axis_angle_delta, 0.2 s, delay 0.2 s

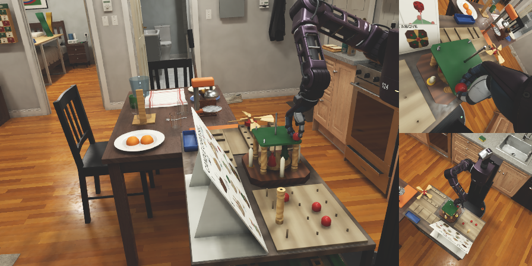R 410 -27 165, -10 23 -97, 38 -89 -25, 18, tips 13 24 104, 20 54 105, 5 55 106, -8 33 49, -18 33 44. Base. Camera 800 914 617, -6 -91 -40, -99 9 -5

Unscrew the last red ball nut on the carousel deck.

position: 0.1 0.2 0.0; rotation: 0.01 0.00 1.00 26.3; gripper: 0.3; thumb: 0.0 1.9 -0.6; index: -0.2 -1.1 -0.4; middle: 0.0 -1.1 -0.5; ring: 0.0 0.1 -0.1; little: 0.0 0.1 -0.2
base: 0.0 0.0 0.0
